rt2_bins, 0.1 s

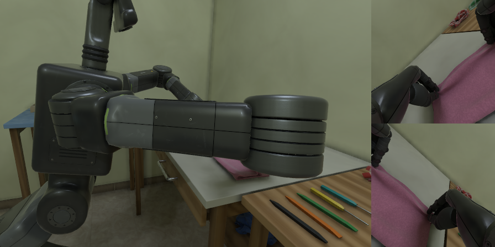R 547 -92 832, 23 5 -97, 95 21 23, 0, tips 15 40 124, 23 52 126, 2 49 126, -12 47 121, -28 49 110. L 538 118 833, 23 -3 -97, -96 12 -24, 0, tips 14 -38 124, 22 -50 125, 4 -51 125, -12 -47 121, -28 -49 109. Base. Camera 136 -632 1139, 27 93 -26, 96 -27 4

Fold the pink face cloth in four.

0 128 128 128 128 128 128 255 128 128 128 128 128 128 128 128 128 128 128 128 128 128 128 128 128 128 128 128 128 255 128 128 128 128 128 128 128 128 128 128 128 128 128 128 128 128 128 128
